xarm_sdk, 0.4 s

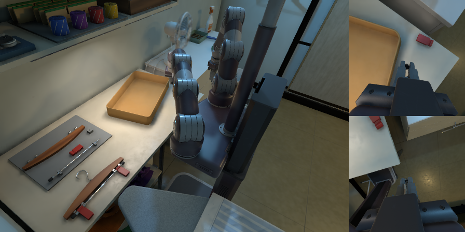R 214 -484 952, 0 -1 -100, -10 -100 1, 8. L 425 -323 917, 13 -29 -95, -92 -39 -1, 12. Base. Camera -137 708 1678, 33 -66 -67, -85 -51 8
right.set_servo_cartesian([213.5, -483.8, 952.3, 179.4, 0.1, -5.5])
right.set_gripper_position(70)
left.set_servo_cartesian([425.1, -323.4, 917.3, -179.7, -18.3, -67.2])
left.set_gripper_position(107)
base.move(0.0, 0.0, 0.0)

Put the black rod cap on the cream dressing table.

right.set_servo_cartesian([213.7, -483.7, 952.2, 179.3, 0.1, -5.4])
right.set_gripper_position(1)
left.set_servo_cartesian([413.4, -348.2, 851.9, -179.9, -18.9, -69.0])
left.set_gripper_position(4)
